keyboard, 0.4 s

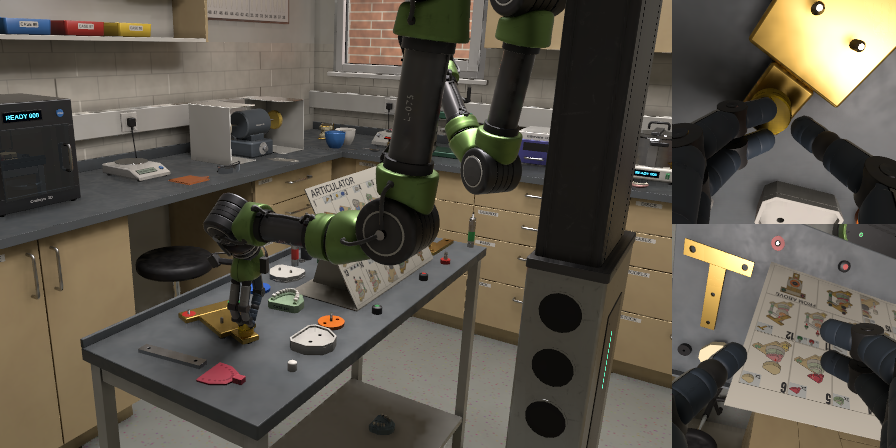R 251 256 1590, 0 100 0, -16 0 -99, 48, tips 0 -34 146, 12 32 147, -12 32 147. L -165 541 1117, -1 100 -2, 34 2 94, 9, tips 0 13 145, 12 -13 146, -12 -13 146. Base. Camera 590, 1 29 96, 100 -2 0

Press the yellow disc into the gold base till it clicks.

L> d2 f13 s2 x2 thumb 0 1 2 index 0 0 1 middle 0 0 1
